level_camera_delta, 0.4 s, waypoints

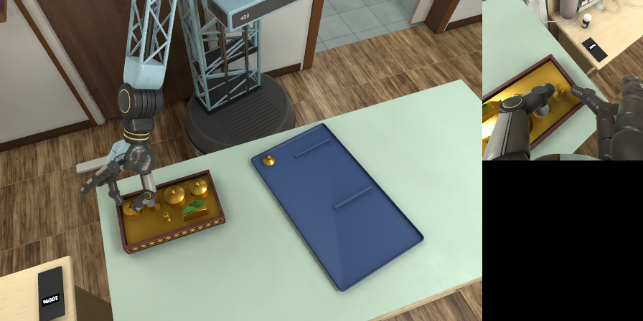R -329 850 407, -25 79 -56, -93 -4 36, 29, tips 0 -27 176, 30 112 167, 0 25 178, -30 111 167. Camera 948, -3 85 53, 100 3 0

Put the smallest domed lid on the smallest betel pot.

R643475567501481499504t500498500i500512490m500502500r500513490
